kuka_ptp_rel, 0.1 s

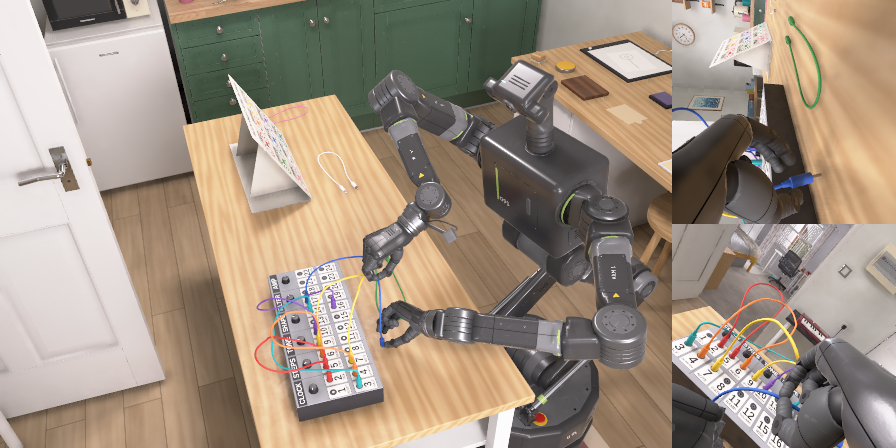R joints 139 6 -117 102 65 -68 106, 560 46 186, 34 -1 -94, 94 -2 34, 0, tips 17 40 107, 19 51 108, 7 45 63, -10 43 56, -22 42 51. L joints 96 52 -98 103 123 -23 -94, 564 93 46, 64 -31 -71, 27 95 -17, 25, tips 15 -27 124, 24 -67 125, 6 -67 125, -10 -40 66, -21 -39 60. Torso joints 176. Base. Camera 1099 955 1213, -35 -70 -63, -87 49 -6

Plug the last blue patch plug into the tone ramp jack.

L: PTP_REL {A1 -0.32, A2 -0.37, A3 0.26, A4 -0.54, A5 0.10, A6 -0.11, A7 -0.26}
L: GRIP(24.5)
